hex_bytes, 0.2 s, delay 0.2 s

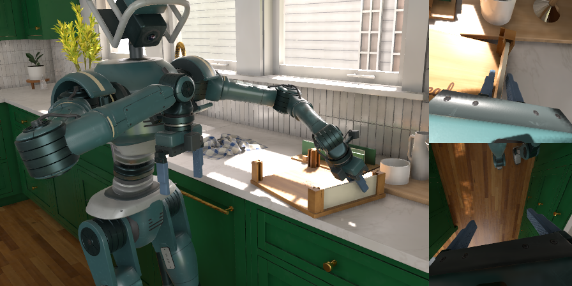R -85 346 922, 0 100 0, 56 0 83, 110. L 411 490 1209, 54 80 28, 46 0 -89, 24. Base. Camera 545, -1 27 96, 100 4 0

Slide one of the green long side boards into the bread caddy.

8008008008008008000009087DA6CA7F37E97FBB92800800800
